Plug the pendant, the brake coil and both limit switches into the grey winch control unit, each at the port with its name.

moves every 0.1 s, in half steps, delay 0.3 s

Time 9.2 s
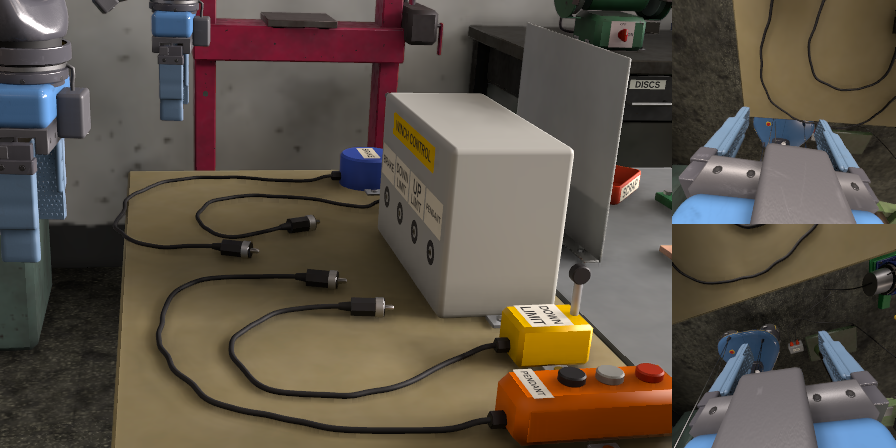C519 R442571435500600500508500400094e370536460 L451571560500600500508500400094e374530573

hold
B502500501
B507500504
B513499508
B519499512
B525498515
B529498517
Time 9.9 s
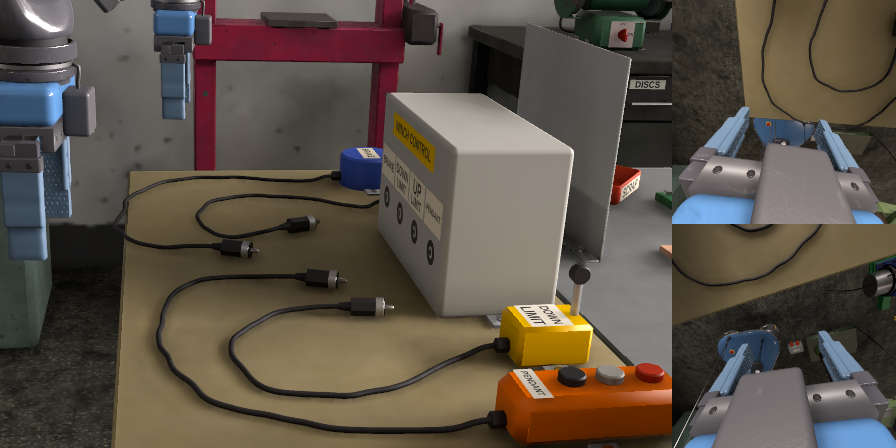C519 R445571436500600500509500400094e373536461 L452571562500600500509500400094e376530574

B531498518
B530499518
R498498501 B529499518
B527499517
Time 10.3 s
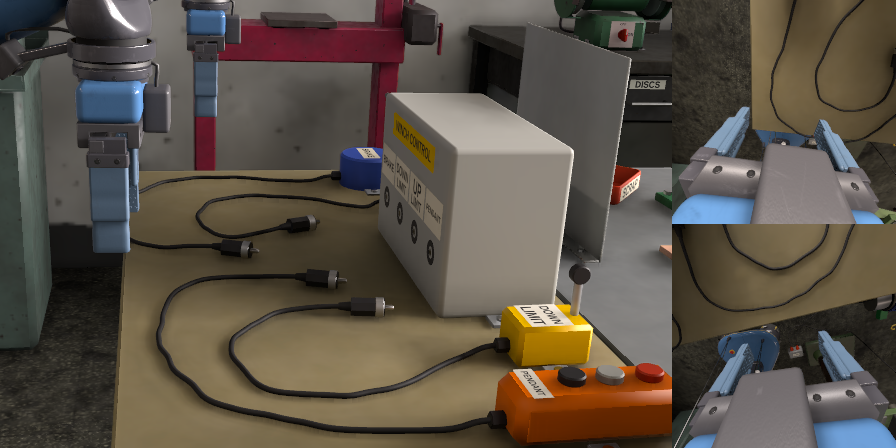C519 R465571445500600500515500401094e389536465 L465571570500600500515500401094e385530577

B523499514
B518499511
B512499508
B506499504
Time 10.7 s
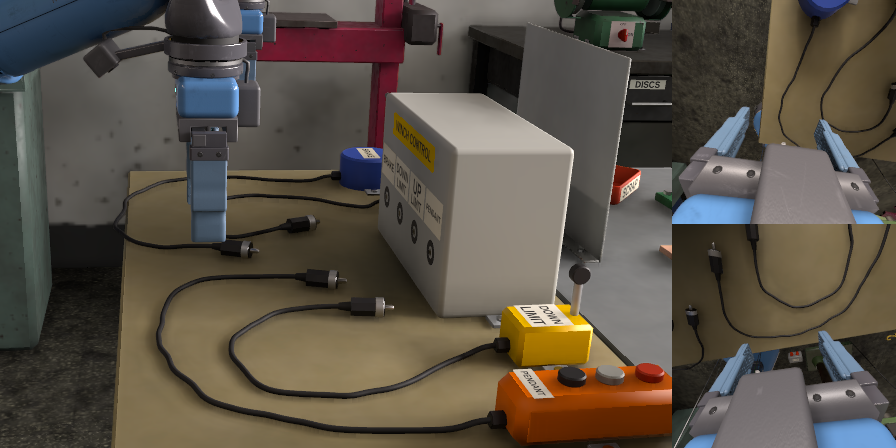C519 R480571453499600500520500402094e404536469 L474571579500600500520500402094e395530582

hold
hold
hold
hold
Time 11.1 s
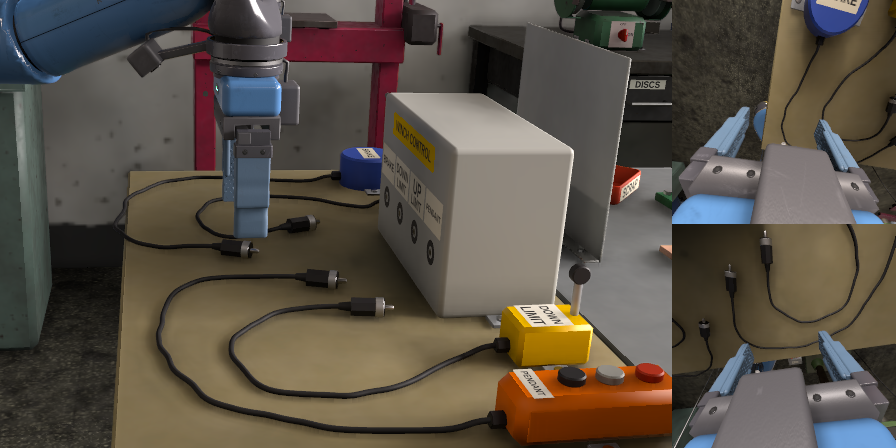C519 R483571455499600500521500402094e408536471 L476572580500600500521500402094e397530583

hold
R512504503500502496460
R522508505502504490460
R536516510503506483460
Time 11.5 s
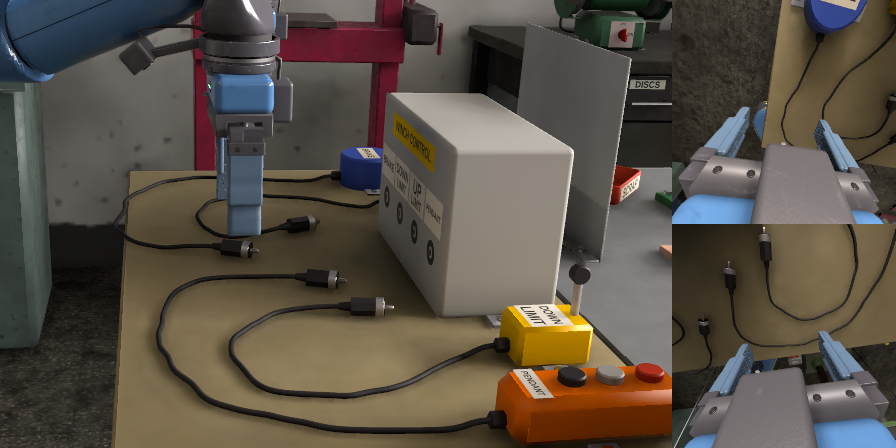C519 R483571455500600500520500402094e408536471 L475571580500600500521500402094e397530583

R551520514502510477500
R561524518503512472500
R567526520503512470460
R568526517503512470469
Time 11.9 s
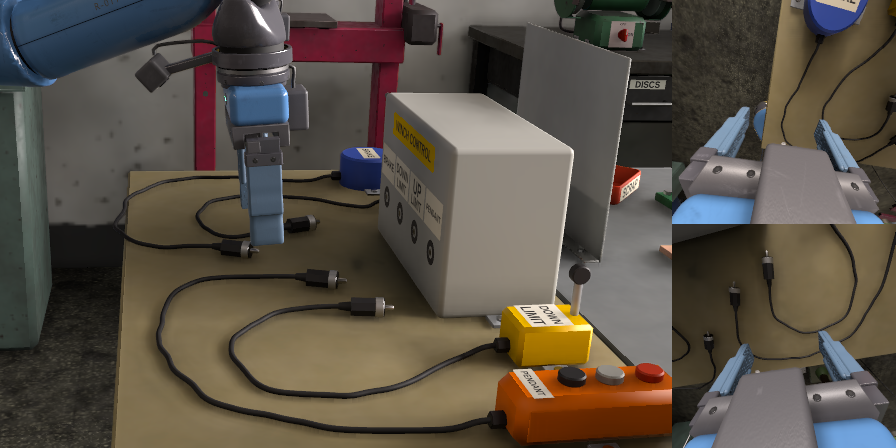C519 R490574457511599501516499401083e408536471 L475571580500600500521500402094e397530583

R568528517503512470500
R563538517503510474500
R555548514503508479500
R537544509
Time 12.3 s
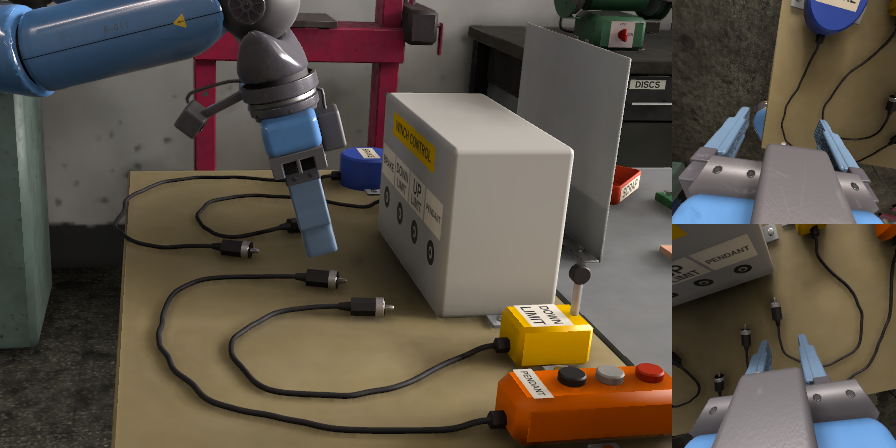C519 R507582461535594501505499400037e408536472 L475571580500600500521500402094e397530583

R520532504499502494500
R508516503
hold
hold
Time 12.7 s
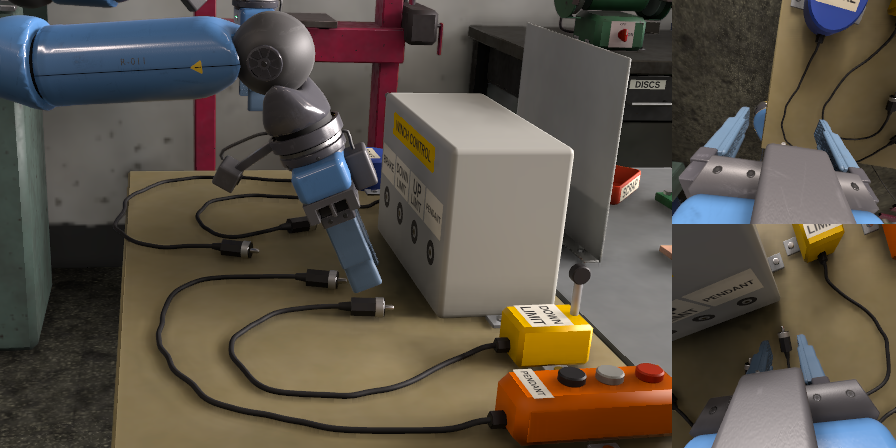C519 R514590463542591501502500400037e410535473 L475571580500600500521500402094e397530583

hold
R499500498
hold
R499500498
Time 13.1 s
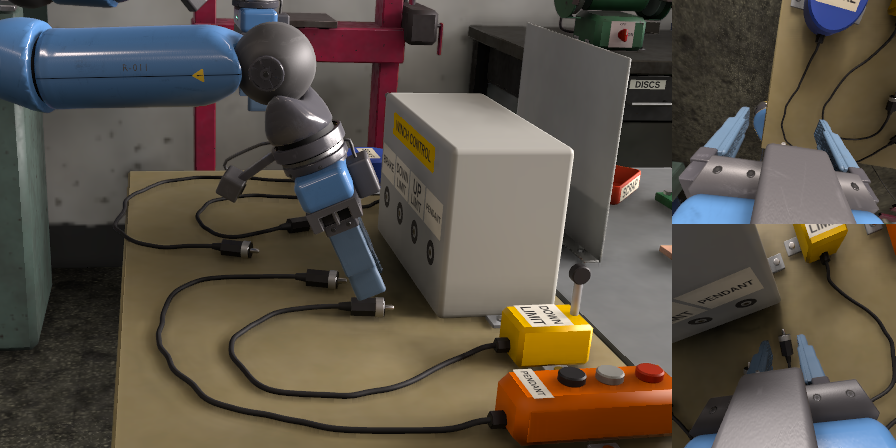C519 R514590463542591501502500400037e410535473 L475571580500600500521500402094e397530583

hold
hold
R497512499
R497524499500498500500
R497530499
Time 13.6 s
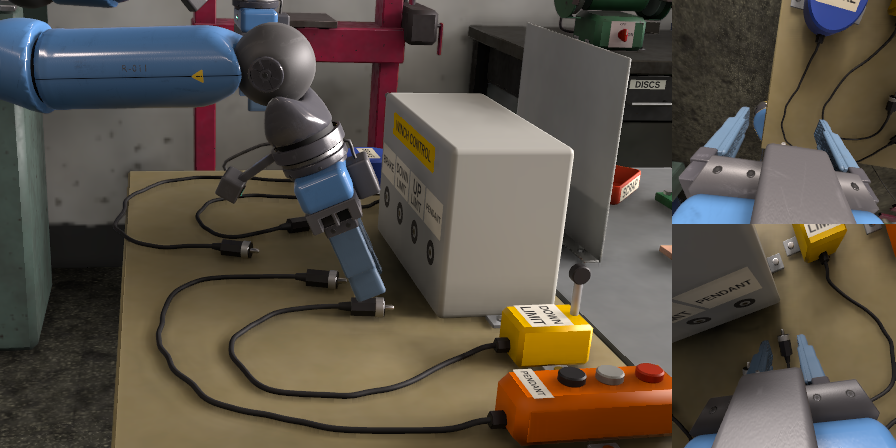C519 R514590463542591501502500400037e410535473 L475571580500600500521500402094e397530583

R500526500
R498516501
hold
R498500501
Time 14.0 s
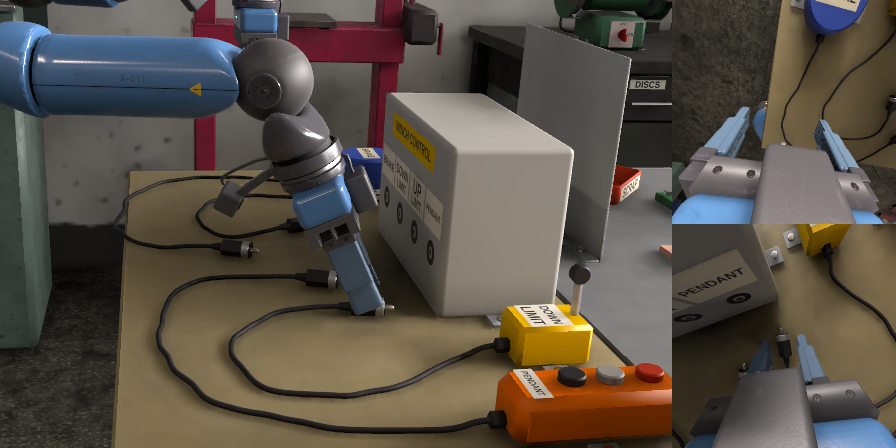C519 R514596462542591501503500400037e410535473 L475571580500600500521500402094e397530583

R500500500500500500463
R500500500
hold
hold
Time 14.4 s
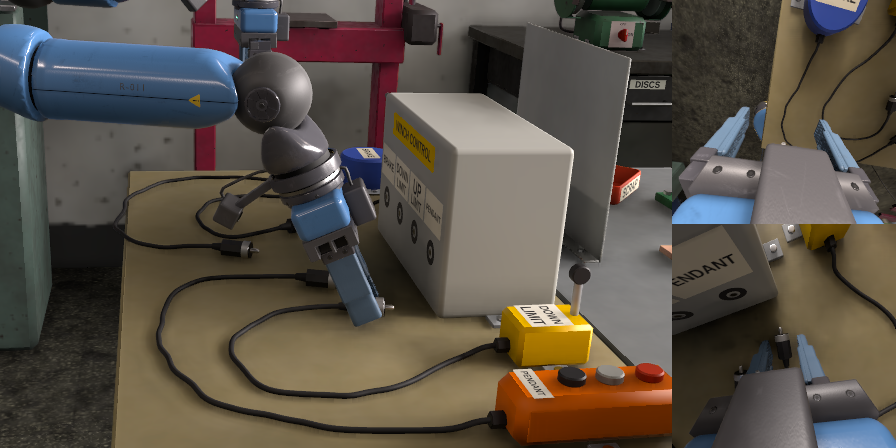C519 R513597463542591501503500400037e410535473 L475571580500600500521500402094e397530583

hold
hold
hold
hold
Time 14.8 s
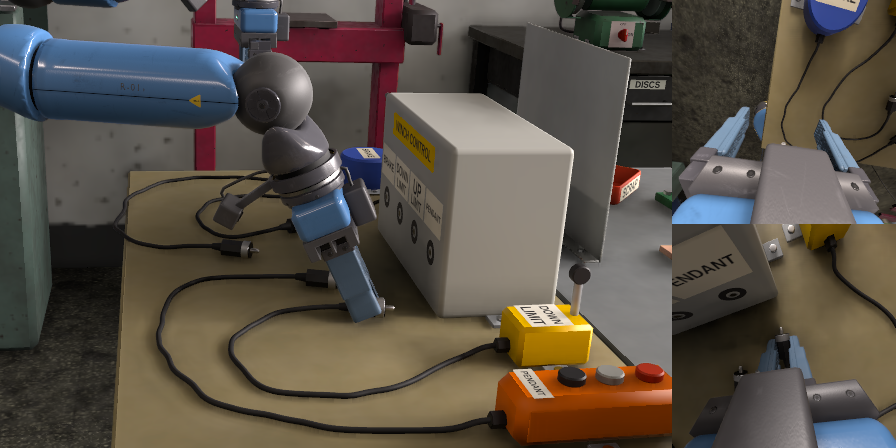C519 R513597463542591501503500400018e410535473 L475571580500600500521500402094e397530583

hold
hold
R498498501
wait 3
R501482506
R500464515
R500448538500496500500
R498444563501494502500
R499460589501490502500
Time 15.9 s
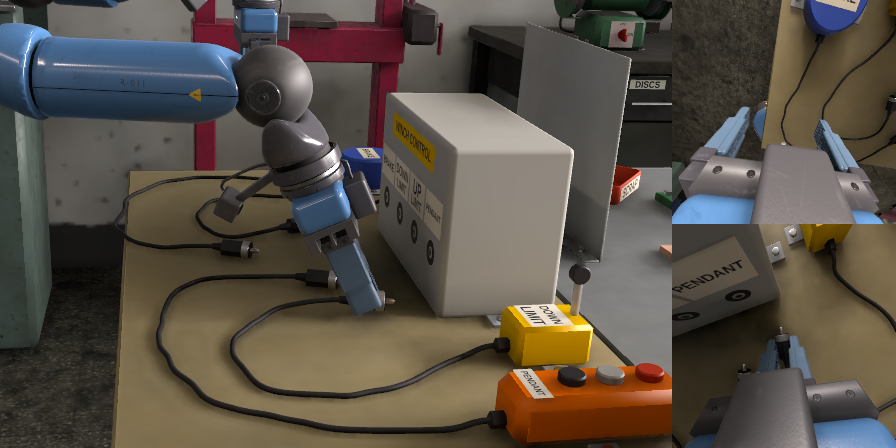C519 R514593464542591501503500400018e409535474 L475571580500600500521500402094e397530583

R500484604502486499500
R500496608502484499500
R497500603500486500500
R499498578500490500500
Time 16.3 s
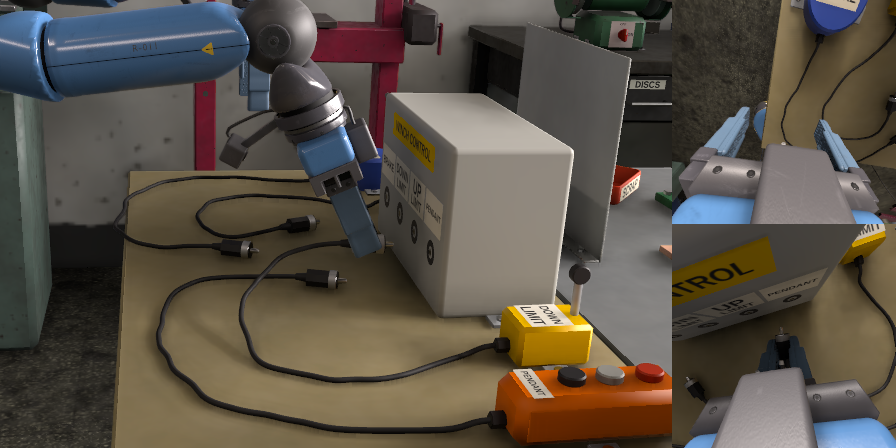C519 R513585482542591505511500401018e409536479 L475571580500600500521500402094e397530583

R500500551502492499500
R500500524
R499498507
hold
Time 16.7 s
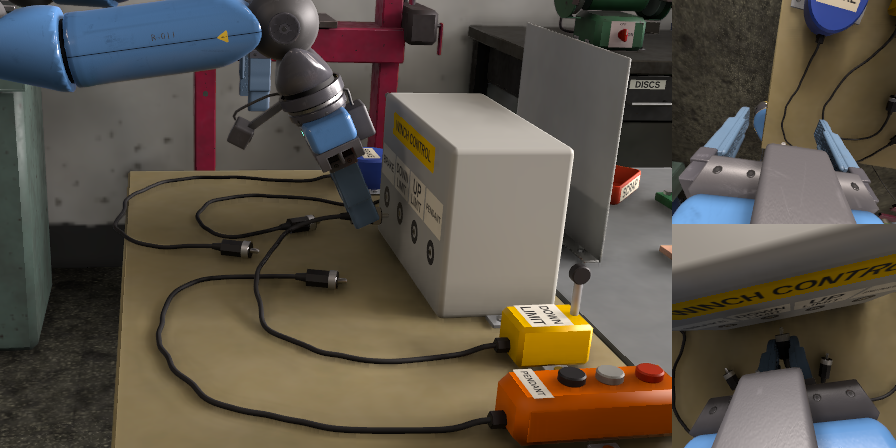C519 R513585500541591509520500402018e410535484 L475571580500600500521500402094e397530583

hold
R506500499
R512502501
R514502502498500501500
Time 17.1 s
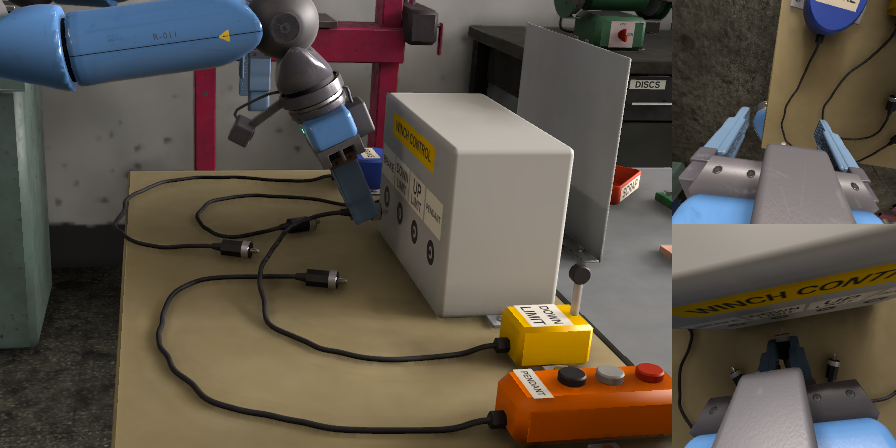C519 R513585500542591509520501402018e410535485 L475571580500600500521500402094e397530583

R517500503
R518500505
R520500504501500497500
R522498505
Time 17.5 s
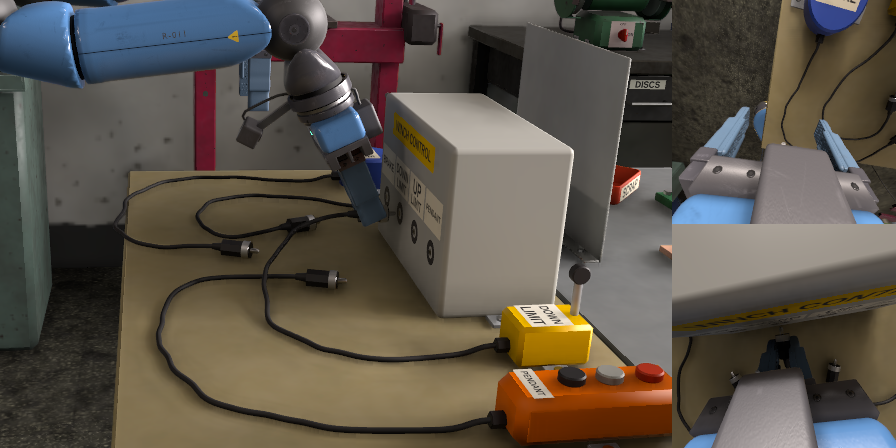C519 R517585501541591508520500402018e413533485 L475571580500600500521500402094e397530583

R529498506500500496500
R532500507
R536500507501500493500
hold
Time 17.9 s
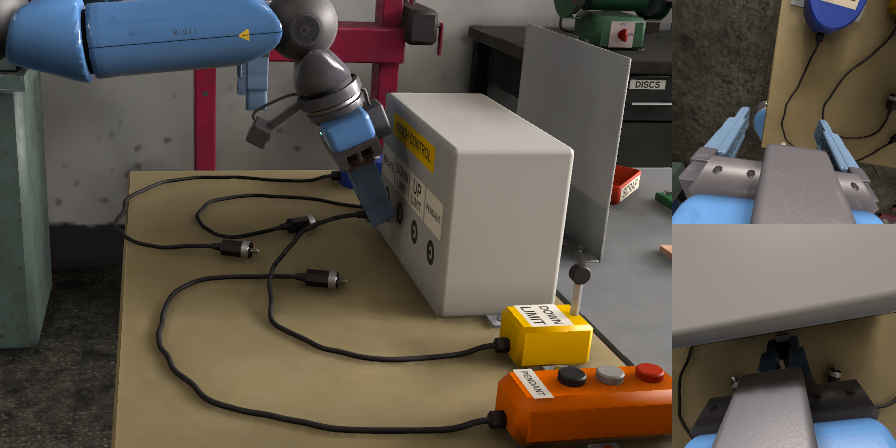C519 R519585501541591508519500402018e416531486 L474571580500600500520500402094e397530583

hold
hold
R520500504502500495500
R510498502
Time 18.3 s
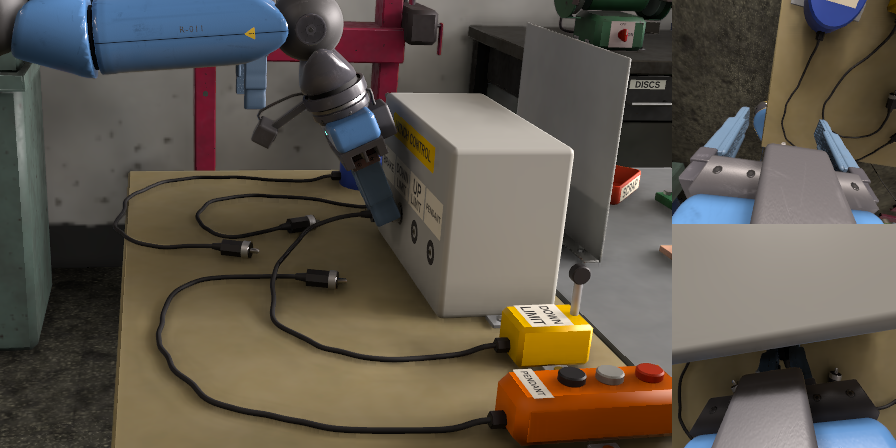C519 R519585501541591508519500402018e417531486 L474571580500600500520500402094e397530583

R500498500501500497500
R493498499
R493498499500500500500
R494498501
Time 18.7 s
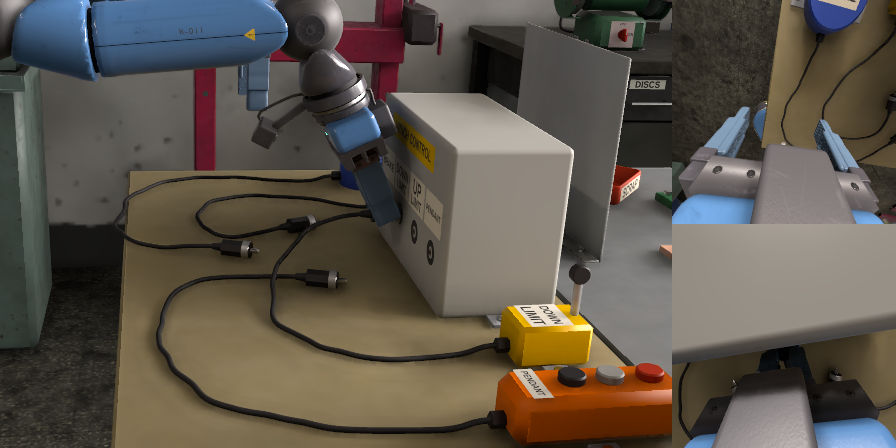C519 R519585501541591508519500402018e416532486 L475571580500600500521500402094e397530583

hold
hold
R493498499500498500520
hold
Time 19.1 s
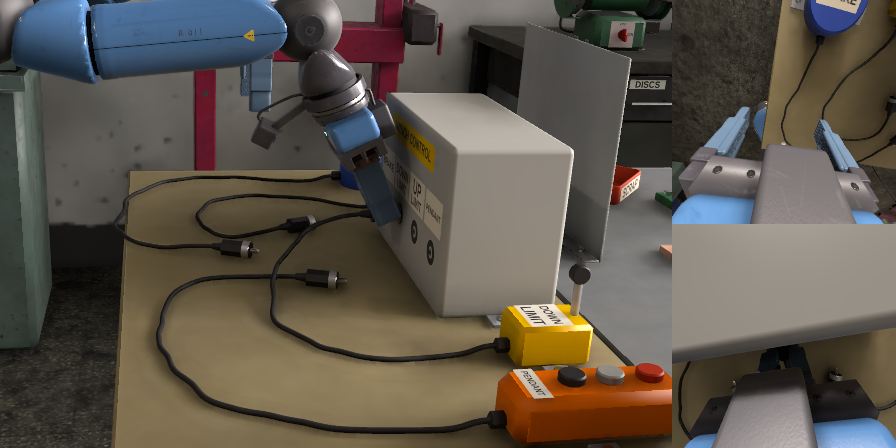C519 R519585501542591508519500402018e415532486 L476571580500600500521500402094e397530583

R491498500
hold
hold
hold
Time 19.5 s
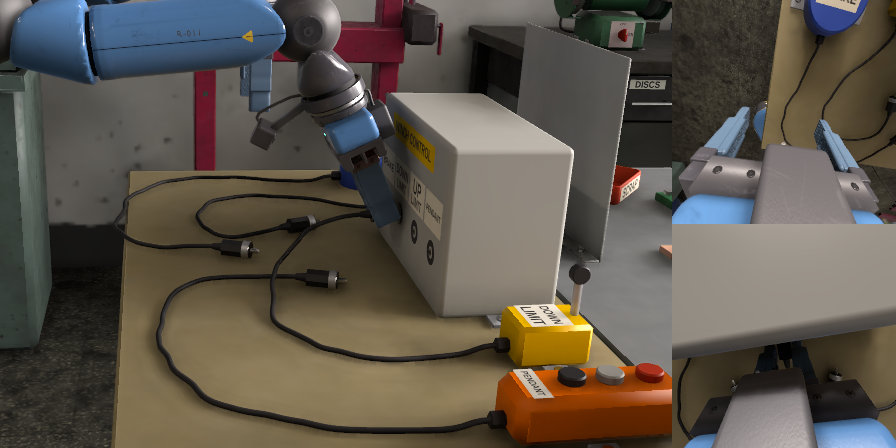C519 R519585501542590508520500402037e415532485 L475571580500600500521500402094e397530583

R500500500501500502489
R496490500
R489476496
R478460490499504498500
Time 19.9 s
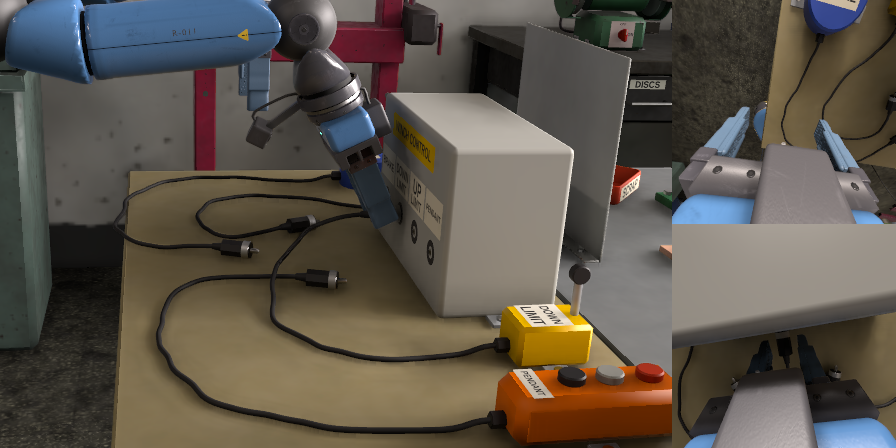C519 R518585501541591509520500402038e414532485 L475571580500600500521500402094e397530583

R469454481499508498500
R468474464500516500500
R470502446501526502500
R470520437500530500500
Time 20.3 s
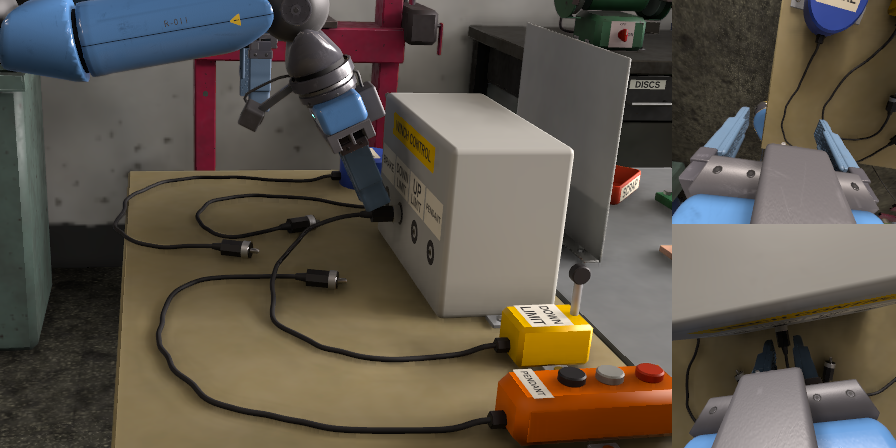C519 R514578499542590507517500401027e410535485 L475571580500600500521500402094e397530583

R473526438500530500500
R476538443500524500500
R478546453500518500500
R483542468498510501500
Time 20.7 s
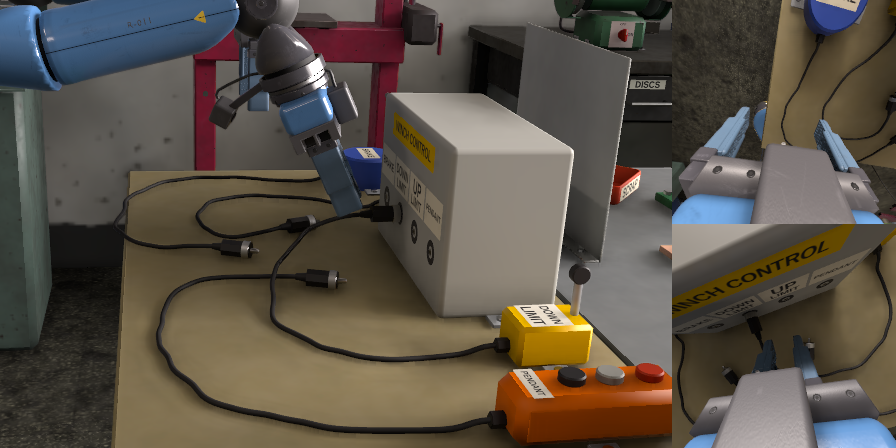C519 R507581486542591499496500400027e403538482 L475571580500600500521500402094e397530583

R491528486
R497516495
hold
R500498500
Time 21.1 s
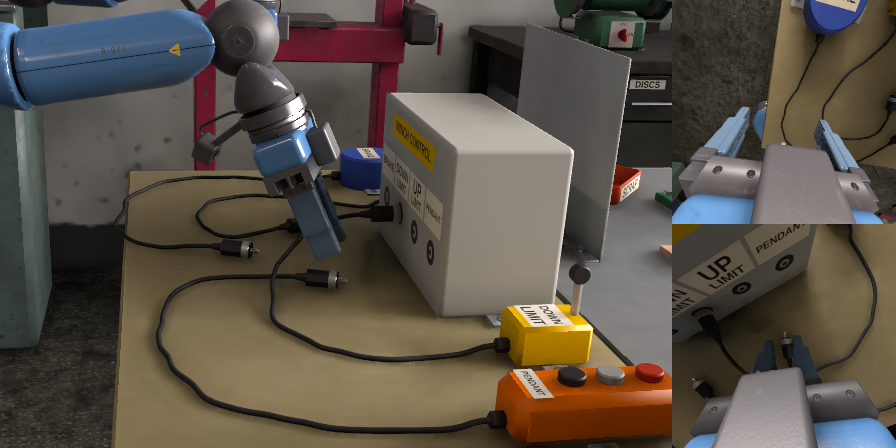C519 R504589479542591495487500401027e399540480 L475571580500600500521500402094e397530583

hold
hold
hold
R496508502
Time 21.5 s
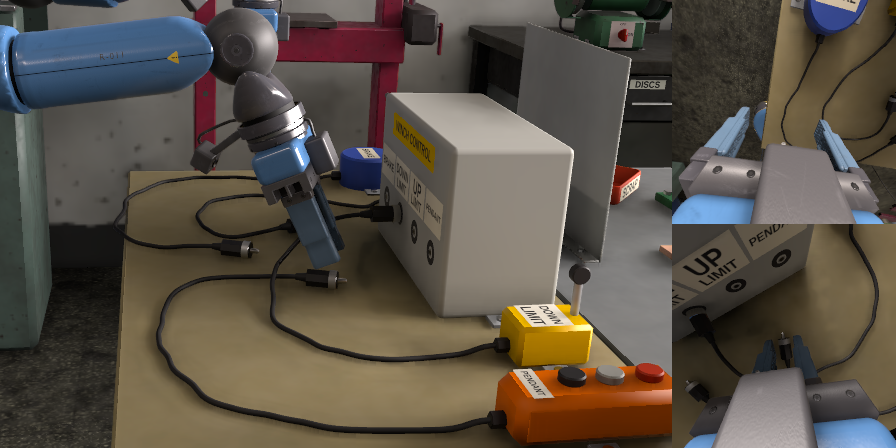C519 R504590479542591495488500401027e399540480 L475571580500600500521500402094e397530583

R495518503
R494522501
R494522501
R494520501
R495518503
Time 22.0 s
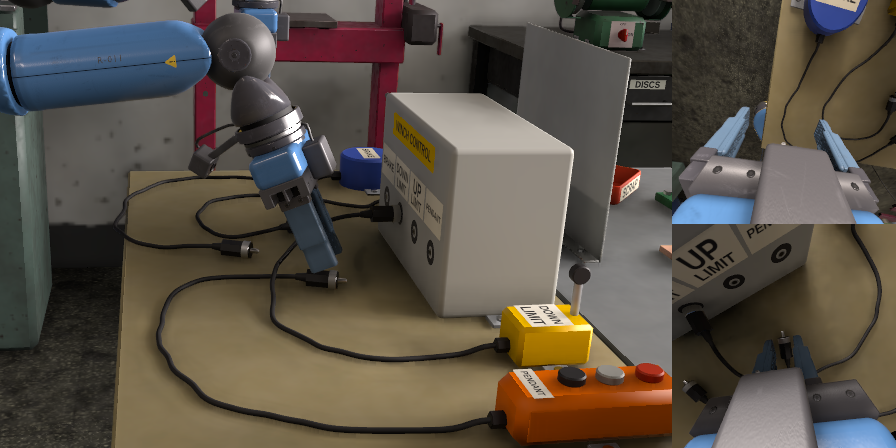C519 R503592479542591495488500401027e398540480 L475571580500600500521500402094e397530583

R496512502
hold
hold
R499498498500500500473
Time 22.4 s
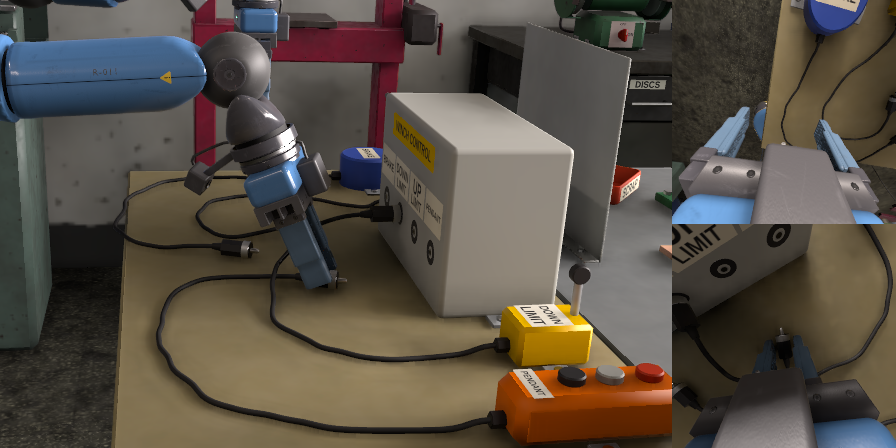C519 R502597480542591495488500401027e397541480 L475571580500600500521500402094e397530583

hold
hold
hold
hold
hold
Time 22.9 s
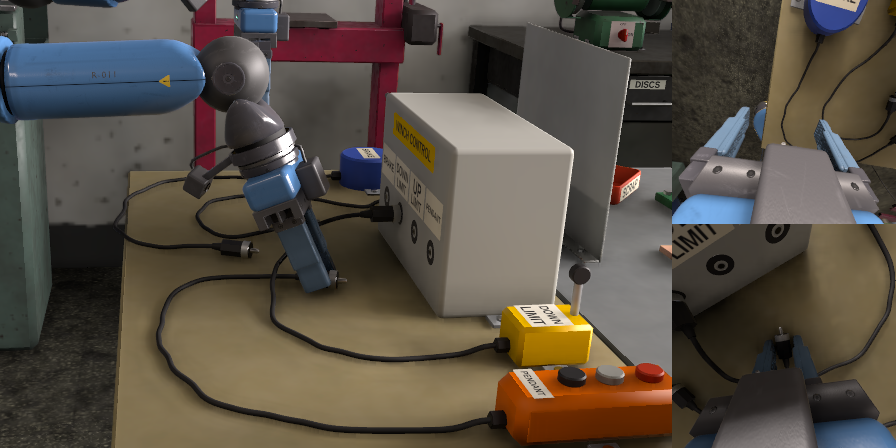C519 R502597479542591495488500401022e397541480 L475571580500600500521500402094e397530583

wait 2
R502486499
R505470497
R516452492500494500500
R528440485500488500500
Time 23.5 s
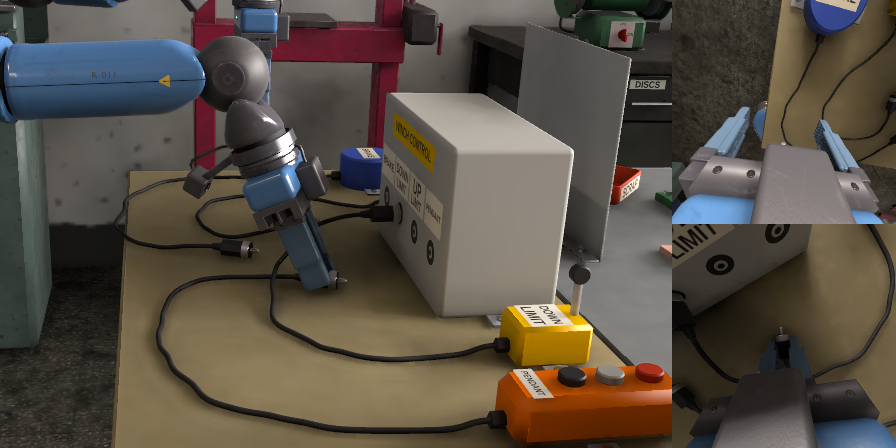C519 R502595479542591495488500401018e397541480 L475571580500600500521500402094e397530583

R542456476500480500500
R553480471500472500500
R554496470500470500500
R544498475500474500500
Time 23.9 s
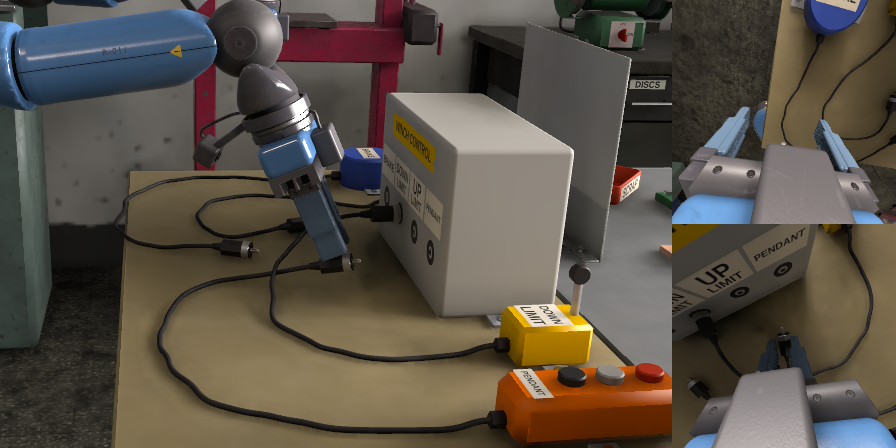C519 R509585475542591499499500400008e403538478 L475571580500600500521500402094e397530583

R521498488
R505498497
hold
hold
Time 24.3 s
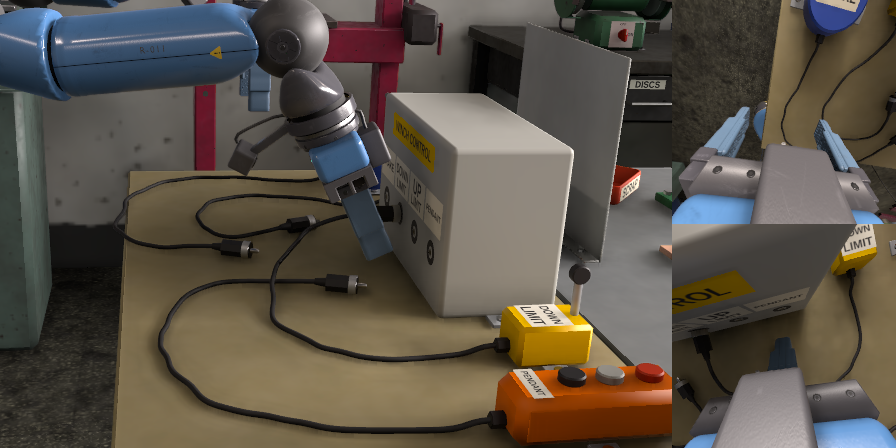C519 R517585471542591506514500401000e413534475 L476571580500600500521500402094e397530583

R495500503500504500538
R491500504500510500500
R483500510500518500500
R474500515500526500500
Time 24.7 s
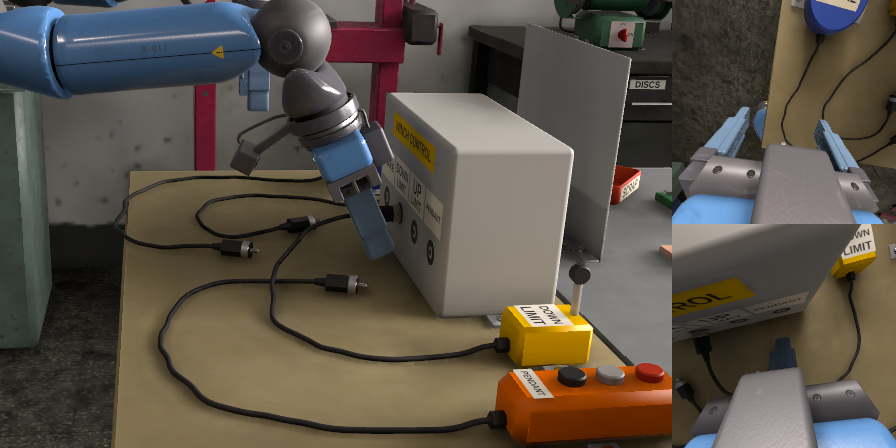C519 R517585471542591505513500401000e412534475 L475571580500600500521500402094e397530583

R468506517500528500500
R465516519500526500500
R472522515500518500500
R483522510
